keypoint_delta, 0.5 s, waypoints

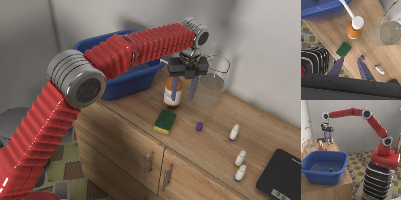R 163 765 794, 0 100 1, 99 0 12, 54. Camera 931, 4 71 71, 100 -6 0

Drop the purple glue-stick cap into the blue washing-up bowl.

R584549479502501499502500499
